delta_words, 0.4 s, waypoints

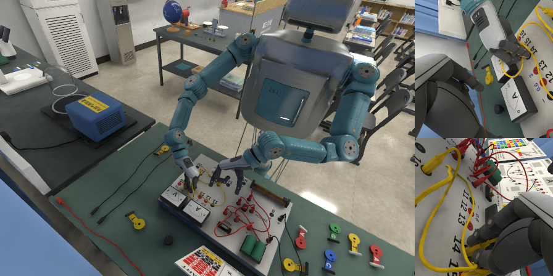R -11 734 472, -2 95 -30, 65 -22 -73, 0, tips 11 40 123, 27 54 127, 6 51 124. L 110 604 395, -13 89 -43, 96 0 -29, 54, tips 15 -1 125, 15 -96 126, 6 -44 74. Base. Camera 793, 6 68 73, 100 -8 0

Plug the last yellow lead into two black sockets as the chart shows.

R left 1 up 8 away 2 tipaway 0 open 26t505486501i497512498m501516502 L right 34 up 2 away 37 tipaway 7 cw 4 tipright 3 close 27t500480500i500517499m500500500 B500500500
